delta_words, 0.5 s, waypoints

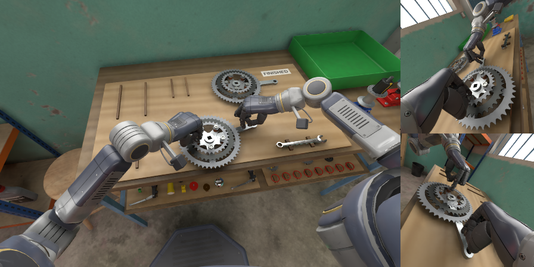R 140 507 380, -34 94 -1, -91 -33 24, 0, tips 21 44 81, 20 35 118, 6 44 74, -10 40 66, -23 39 60. L -6 487 313, 29 94 19, -62 33 -72, 0, tips 21 -44 80, 17 -51 126, 6 -44 74, -10 -40 67, -22 -39 60. Base. Camera 537, 0 83 56, 100 0 0

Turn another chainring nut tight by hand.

R right 1 down 10 away 1 tipaway 0t500500500i496516507m500500500r500500500l500500500 L left 20 down 1 near 10 tipaway 0t500500501i500505498m500500500r500500500l500501500 B500500500
